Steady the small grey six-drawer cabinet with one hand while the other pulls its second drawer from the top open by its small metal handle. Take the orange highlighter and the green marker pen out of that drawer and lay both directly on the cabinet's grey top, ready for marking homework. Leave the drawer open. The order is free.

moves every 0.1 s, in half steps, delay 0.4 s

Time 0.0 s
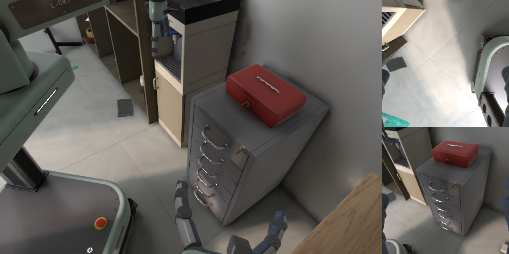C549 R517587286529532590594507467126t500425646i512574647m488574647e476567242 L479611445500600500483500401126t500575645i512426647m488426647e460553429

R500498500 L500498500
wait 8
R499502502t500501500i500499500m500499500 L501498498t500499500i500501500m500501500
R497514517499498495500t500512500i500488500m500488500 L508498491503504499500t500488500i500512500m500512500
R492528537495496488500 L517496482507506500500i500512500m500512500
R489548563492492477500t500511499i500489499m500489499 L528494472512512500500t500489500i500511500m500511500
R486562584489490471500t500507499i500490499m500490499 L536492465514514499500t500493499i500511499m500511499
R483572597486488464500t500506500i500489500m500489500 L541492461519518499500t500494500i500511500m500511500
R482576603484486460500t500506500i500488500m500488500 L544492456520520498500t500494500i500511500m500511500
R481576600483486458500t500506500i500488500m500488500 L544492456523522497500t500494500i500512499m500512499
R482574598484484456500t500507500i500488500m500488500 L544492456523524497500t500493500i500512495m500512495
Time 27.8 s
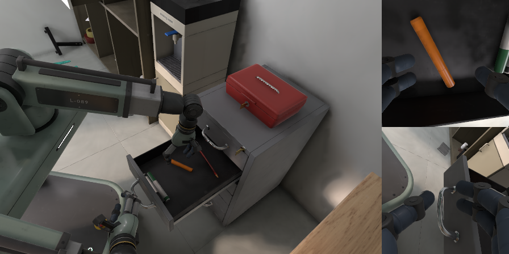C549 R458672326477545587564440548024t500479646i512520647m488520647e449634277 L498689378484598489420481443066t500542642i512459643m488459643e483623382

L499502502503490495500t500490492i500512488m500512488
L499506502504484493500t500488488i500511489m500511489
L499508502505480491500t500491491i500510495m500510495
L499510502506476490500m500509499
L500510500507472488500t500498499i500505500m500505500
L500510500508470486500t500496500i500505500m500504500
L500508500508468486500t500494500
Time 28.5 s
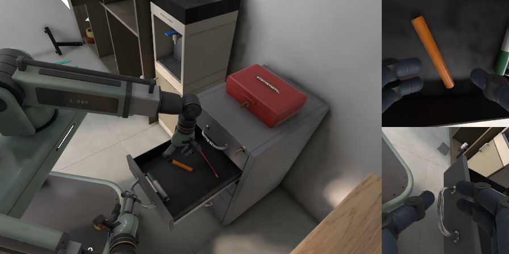C549 R458672326477545587564440548024t500479646i512520647m488520647e449634277 L498690378486599490422483440047t500533635i512470632m488470632e482623382

L499508502508468486500i500499500
L499510502508470486500t500495499i500500499m500502499
L499510502507472488500t500501500i500501500m500501500
L500510500506476490500t500500499i500504499m500502499
L502506501505480491500i500501500m500501500
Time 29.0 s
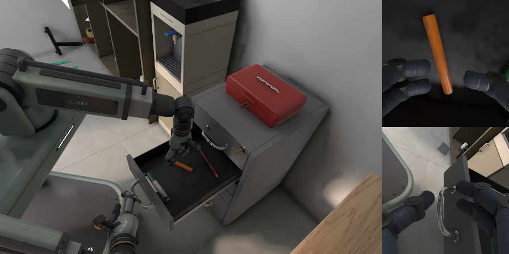C549 R458672326477545587564440548024t500479646i512520647m488520647e449634277 L498692379496600493434492426031t500526630i512478630m488478631e476624381

L500506500504484493500t500497499i500501500m500502499
Lt500499501i500499501m500499501
Lt500499501
L500500500501498498500
Lm500499500
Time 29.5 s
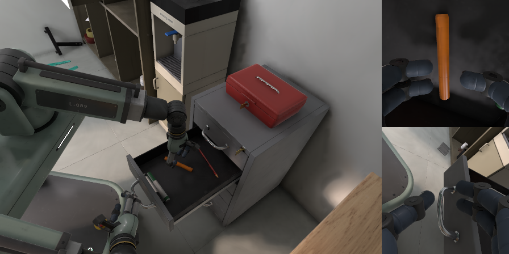C549 R458672326477545587564440548024t500479646i512520647m488520647e449634277 L498694379505600497448500414027t500524629i512480630m488480630e471625379

hold
hold
L499514502
L496530502
L496542502
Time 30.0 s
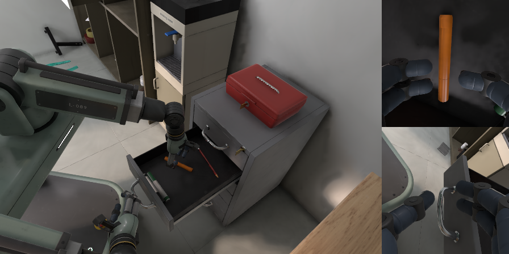C549 R458672326477545587564440548024t500479646i512520647m488520647e449634277 L498695379507600499452502412026t500522629i512479631m488479631e470626378

L498546503
L499542502
L499536502
L497524501
hold
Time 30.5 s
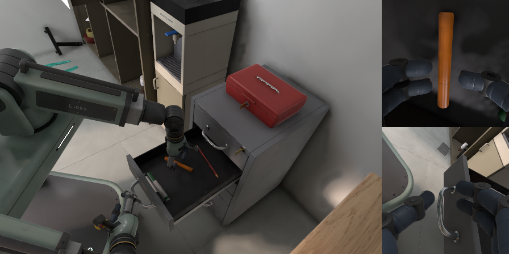C549 R458672326477545587564440548024t500479646i512520647m488520647e449634277 L498699379507600499452502412026t500522629i512479631m488479631e470629378

L500504500
hold
hold
Lt500495500i500505500m500505500
hold
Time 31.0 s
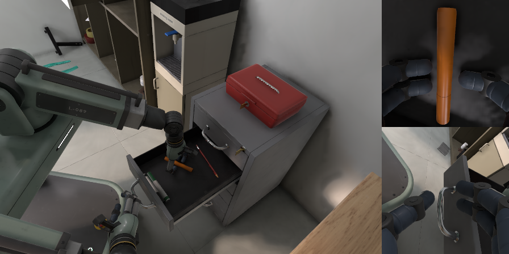C549 R458672326477545587564440548024t500479646i512520647m488520647e449634277 L497705380507600499452502412026t500522629i512479631m488479630e470634379

Li500505500
Lt500497501i500505500m500504501
Li500505500m500504501
Lt500498501i500505500m500504501
Lt500502500i500500499m500505500
Lt500500499i500501499m500500499
Lt500498498i500503498m500501499
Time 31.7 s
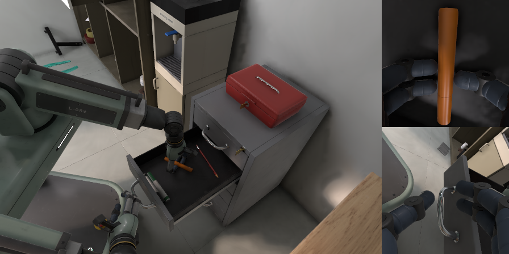C549 R458672326477545587564440548024t500479646i512520647m488520647e449634277 L497705380507600499452502412015t500517629i512485631m488485630e470634379

Lt500495498i500504498m500502499
Lt500495498
Lt500495498i500504498m500503499
hold
hold
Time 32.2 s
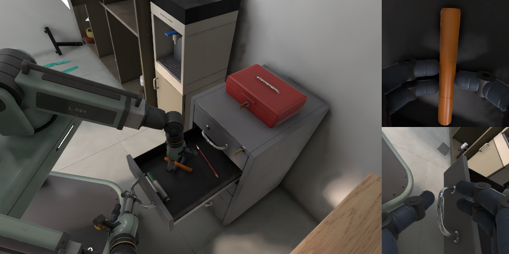C549 R458672326477545587564440548024t500479646i512520647m488520647e449634277 L497705380507600499452502412013t500517629i512487630m488487630e470634379

L501478498m500504499
L504452498
L509416496500504500500
L516390493500508500500
L522370490500512500500
L526358487500516500500
L528354484500518500500
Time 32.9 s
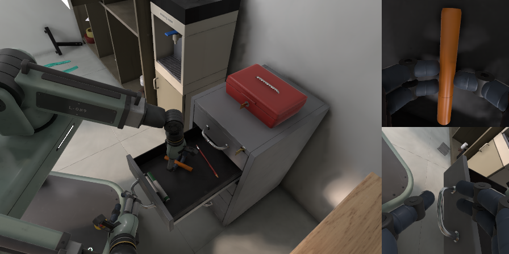C549 R458672326477545587564440548024t500479646i512520647m488520647e449634277 L498701379507600499452502412012t500516629i512487630m488487630e470632379

L531352483500520500500
L537354484500520500500
L546356488499522502500
L565366491499522502500
L587380497499524502500
